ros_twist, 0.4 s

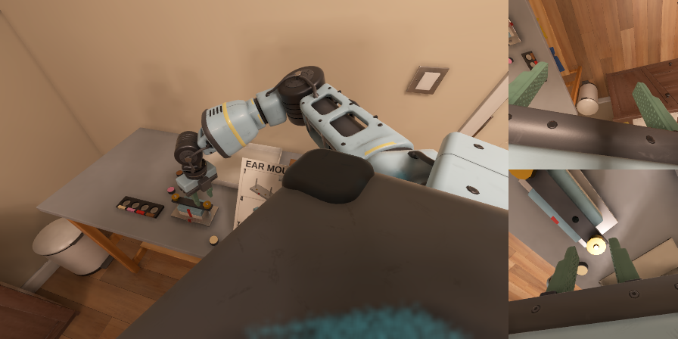R 490 -242 912, 1 0 -100, 0 -100 0, 40. L 458 175 1281, 0 0 -100, 0 100 0, 110. Base. Head -47 44. Camera 91 -61 1430, 49 -53 -69, -74 -68 0

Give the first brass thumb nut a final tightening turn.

right_twist: {linear: {x: -0.013, y: -0.006, z: -0.006}, angular: {x: -0.01, y: 0.00, z: 0.25}}
right_gripper: {position: 0.040}
left_twist: {linear: {x: 0.000, y: 0.000, z: 0.000}, angular: {x: 0.00, y: 0.00, z: 0.00}}
left_gripper: {position: 0.110}
cmd_vel: {linear: {x: 0.000, y: 0.000}, angular: {z: 0.000}}
head: {pan: 0.00, tilt: 0.00}
